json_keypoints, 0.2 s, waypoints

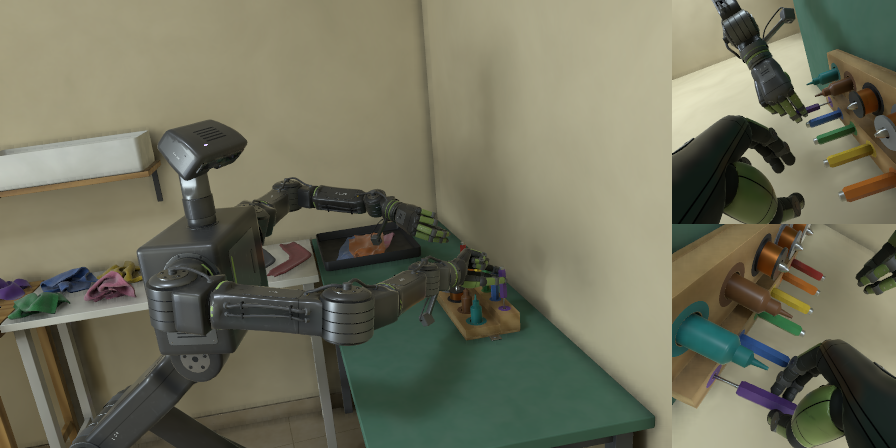R 649 148 126, 96 14 -24, -14 99 0, 13, tips 15 33 124, 23 61 125, 6 62 125, -10 43 56, -22 42 51. L 531 343 176, 94 -1 -34, -2 100 -9, 29, tips 15 -25 125, 24 -69 126, 7 -69 125, -10 -40 66, -21 -39 60. Base. Camera 521 -1097 663, -18 94 -29, 98 15 -12
{"right": {"points": [533.3, 131.6, 155.4, 650.9, 132.2, 126.5, 646.2, 164.7, 126.5], "thumb": [14.6, 33.4, 123.9], "index": [23.2, 60.7, 125.3], "middle": [5.9, 61.7, 125.1], "ring": [-10.3, 43.1, 56.1], "little": [-22.3, 42.2, 50.8]}, "left": {"points": [418.0, 344.2, 215.9, 530.6, 367.2, 173.4, 531.6, 318.7, 177.7], "thumb": [15.1, -25.1, 124.5], "index": [23.8, -69.1, 125.6], "middle": [6.6, -68.6, 125.2], "ring": [-9.8, -40.1, 65.5], "little": [-21.4, -39.3, 59.5]}, "base": [0.0, 0.0, 0.000]}

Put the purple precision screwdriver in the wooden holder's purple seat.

{"right": {"points": [533.1, 132.4, 150.1, 649.8, 139.5, 121.1, 646.9, 159.3, 121.1], "thumb": [16.3, 46.0, 119.6], "index": [23.0, 54.1, 123.2], "middle": [6.2, 55.1, 122.1], "ring": [-10.7, 42.6, 55.8], "little": [-21.9, 42.3, 50.8]}, "left": {"points": [418.0, 344.1, 216.0, 530.5, 367.2, 173.6, 531.5, 318.5, 177.9], "thumb": [14.9, -25.2, 124.5], "index": [23.7, -69.2, 125.5], "middle": [6.7, -68.5, 125.2], "ring": [-9.8, -40.2, 65.7], "little": [-21.3, -39.4, 59.7]}, "base": [-0.1, 0.1, 0.000]}
